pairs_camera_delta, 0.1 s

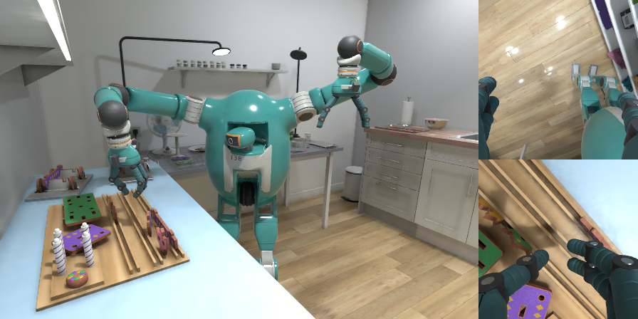R -319 92 832, 3 89 45, 99 4 -15, 19, tips 0 -19 146, 12 18 147, -12 17 147. L 341 -118 923, 0 97 25, -100 -1 3, 126, tips 0 75 145, 12 -74 147, -12 -74 147. Base. Camera 414, 0 -97 -25

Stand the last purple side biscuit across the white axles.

R: position x=+27 y=+5 z=-19 rotation rx=+0.6 ry=-8.9 rz=-2.3 thumb thumb_x=+0 thumb_y=-1 thumb_z=+0 index index_x=+0 index_y=+0 index_z=+0 middle middle_x=+0 middle_y=+1 middle_z=+0 | L: position x=+0 y=+0 z=+0 rotation rx=+0.0 ry=+0.0 rz=+0.1 | base forward=+0 left=+0 turn_left=+0.0
